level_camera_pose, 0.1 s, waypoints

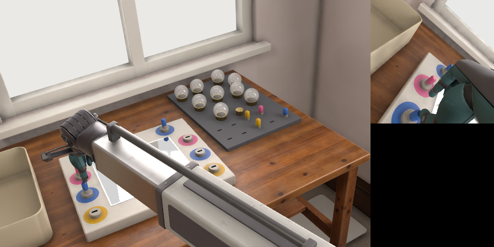R -341 693 874, 0 100 0, -42 0 91, 9, tips 15 28 121, 15 69 123, 7 35 83, -9 31 78, -18 32 70. Base. Camera 1566, -5 54 84, 100 10 0
R415673469500600500458500591009t500500500i500500500m500500500r500500500l500500500 B500500500

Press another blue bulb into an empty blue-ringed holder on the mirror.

R415677468500600500458500591011t500498501i501501500m499501503r500500499l500500501
